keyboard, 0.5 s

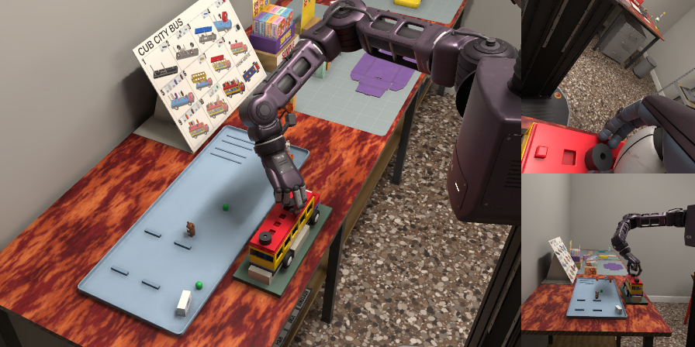R 62 864 897, 0 100 0, 56 0 -83, 32, tips 13 17 105, 19 62 106, 5 61 105, -8 34 56, -18 33 50. Base. Camera 987, 0 66 75, 100 0 0

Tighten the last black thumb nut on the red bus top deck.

> w1 q55
